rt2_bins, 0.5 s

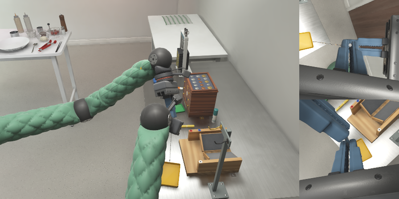R 870 225 376, 36 59 -72, 80 -59 -8, 4. L 881 245 406, 11 -66 -74, -59 -64 49, 5. Camera 707 -415 981, 11 80 -60, 99 -15 -1

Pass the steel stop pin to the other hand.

0 128 128 128 128 128 128 255 128 128 128 128 128 128 213
